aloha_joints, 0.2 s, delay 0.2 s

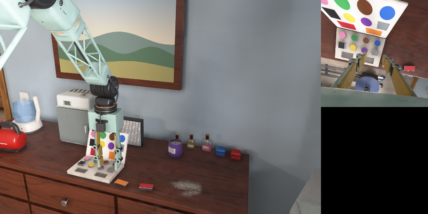R joints -2 44 96 1 40 -3, 852 36 67, 1 1 -100, 8 -100 -1, 65. Torso joints 149. Camera 13 -477 660, 89 30 -33, 32 -95 1
[-0.039, 0.759, 1.671, 0.018, 0.705, -0.054, 0.37, 0.149]

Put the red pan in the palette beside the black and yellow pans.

[0.072, 0.750, 1.697, -0.004, 0.696, -0.225, 0.37, 0.149]
